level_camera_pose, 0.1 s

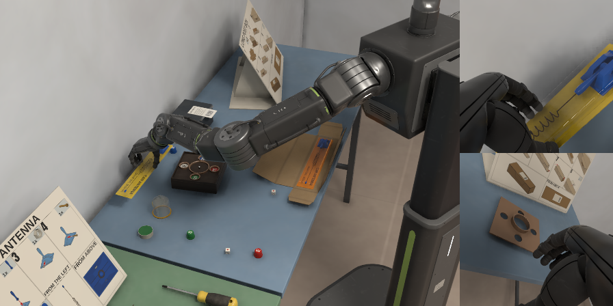R 478 1023 1730, -6 100 7, -67 -9 74, 62, tips 12 2 105, 18 77 106, 3 76 105, -10 77 102, -23 78 91. L -277 1056 1382, -5 100 2, 90 5 -43, 39, tips 13 -14 104, 18 -66 106, 3 -65 105, -11 -64 102, -23 -62 92. Base. Camera 1920, -1 60 80, 100 3 0
R619756683494600507433491574062t500500500i500500500m500500500r500500500l500500500 L431764596495600502590505457039t500500500i500500500m500500500r500500500l500500500 B500500500

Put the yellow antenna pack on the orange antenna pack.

R619756683494600507433491574063 L438755599494600503589507454024t501479496i500513498m500506499r500502500
